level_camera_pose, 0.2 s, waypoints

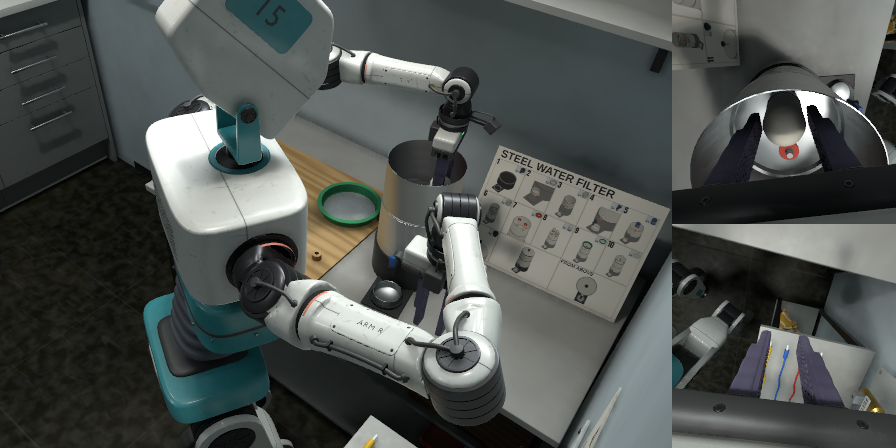R 212 845 697, 0 100 0, 84 0 -54, 32. L 283 845 1097, 0 100 -1, -40 0 -92, 56. Base. Camera 1119, 3 66 75, 100 -5 0
R553711424500600500584500446032 L571711524500600499460500408056 B500500500

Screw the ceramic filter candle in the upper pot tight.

L571711524500600500505499400056
